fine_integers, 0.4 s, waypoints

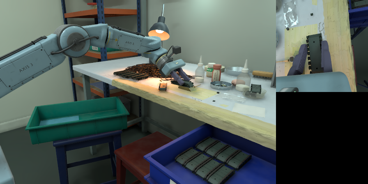R 758 -240 809, 7 -77 -63, -100 -5 -5, 32. Base. Camera 146 -683 1016, 63 71 -32, 75 -67 -2
75847,-24015,80890,17306,-16887,8750,3226,0,0,0

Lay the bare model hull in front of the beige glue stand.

78598,-23967,78529,17337,-16831,8947,2829,-3,0,-1
